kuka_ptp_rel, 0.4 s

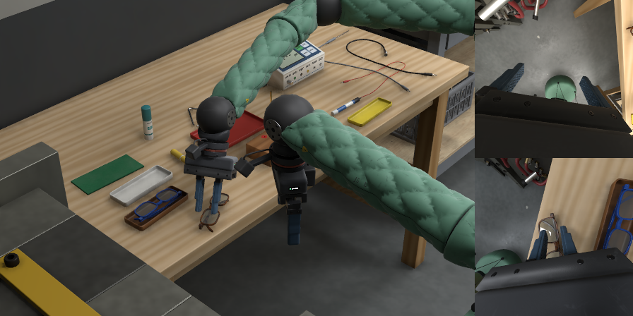R joints 90 27 -100 83 -82 54 -16, 923 17 38, 17 42 -89, 93 -37 0, 26. L joints 94 53 -84 102 94 -99 50, 783 297 217, 0 0 -100, 0 -100 0, 110. Torso joints 574. Camera 962 1388 1097, -7 -83 -56, -100 10 -2

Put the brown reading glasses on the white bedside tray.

R: PTP_REL {A1 0.54, A2 0.25, A3 0.35, A4 0.27, A5 0.32, A6 0.64, A7 0.05}
R: GRIP(26.3)
